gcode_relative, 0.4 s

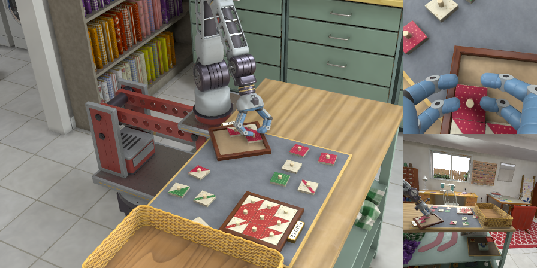R 657 -284 45, 36 -34 -87, -69 -73 0, 28, tips 18 -22 131, 18 22 131, -18 22 131, -18 -22 131. Base. Camera 1345 -1745 1154, -44 70 -56, 87 50 -6

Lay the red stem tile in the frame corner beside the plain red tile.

G91 G1 X53.5 Y-34.3 Z12.2 A0.0 B0.0 C-2.9 S27.0
M100 (index) 0.0 -1.1 0.0
